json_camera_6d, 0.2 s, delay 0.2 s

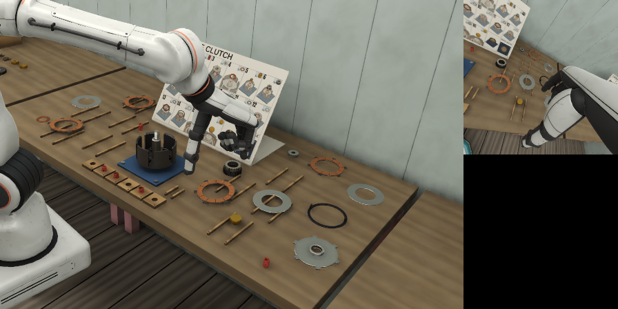R -27 9 1116, -9 87 48, 81 -22 54, 88, tips 22 -9 176, 22 137 178, 9 62 106, -14 57 94, -30 55 85. Base. Camera 802, 7 -86 -51
{"arm": {"position": [-0.027, 0.009, 1.116], "rotation": [-0.576, -0.441, 0.688, 0.812, -0.216, 0.542], "gripper": 0.088, "thumb": [0.022, -0.009, 0.176], "index": [0.022, 0.137, 0.178], "middle": [0.009, 0.062, 0.106], "ring": [-0.014, 0.057, 0.094], "little": [-0.030, 0.055, 0.085]}, "base": [0.000, 0.000, 0.000]}

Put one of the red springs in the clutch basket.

{"arm": {"position": [-0.048, 0.018, 1.159], "rotation": [-0.283, -0.450, 0.847, 0.953, -0.029, 0.303], "gripper": 0.059, "thumb": [0.022, 0.012, 0.177], "index": [0.022, 0.119, 0.178], "middle": [0.009, 0.062, 0.105], "ring": [-0.014, 0.056, 0.094], "little": [-0.030, 0.055, 0.085]}, "base": [0.000, 0.000, 0.000]}
